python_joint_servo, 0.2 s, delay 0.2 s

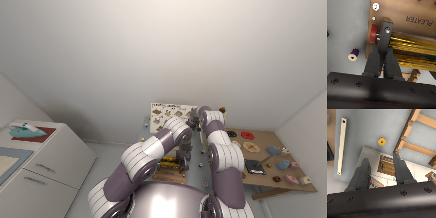R joints -3 60 18 56 0 45 -27, 582 -166 153, 1 0 -100, -50 87 0, 46. L joints -45 55 17 92 0 16 44, 345 -91 96, 0 0 -100, 1 100 0, 15. Torso joints 840. Base. Camera 26 7 920, 72 7 -69, 10 -100 0
right.servo_j([-0.045, 1.045, 0.315, 0.982, 0.003, 0.789, -0.477])
right.gripper.move(0.046)
left.servo_j([-0.779, 0.952, 0.301, 1.613, 0.000, 0.279, 0.771])
left.gripper.move(0.015)
torso.move(0.840)
base.move(0.000, 0.000, 0.000)

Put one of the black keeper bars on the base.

left.servo_j([-0.782, 0.952, 0.304, 1.615, -0.018, 0.271, 0.792])
left.gripper.move(0.026)
